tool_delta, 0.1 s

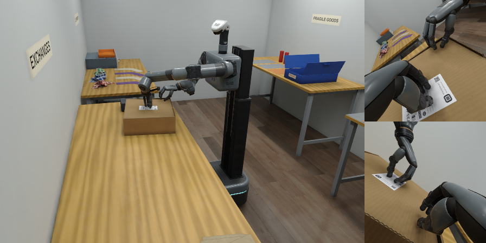R -136 717 2022, -50 86 -8, -86 -51 -11, 16, tips 17 31 124, 25 63 125, 6 63 124, -14 63 121. L -222 722 1877, 9 100 1, 15 0 -99, 13, tips 16 -32 123, 25 -62 125, 6 -60 123, -14 -62 121. Base. Camera 860, 1 41 91, 100 -1 0

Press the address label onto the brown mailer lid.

R500499503501500500508t499493501i500500500m500500500r500500500 L505490504500500500504t500500500i500500500m500491504r500500500
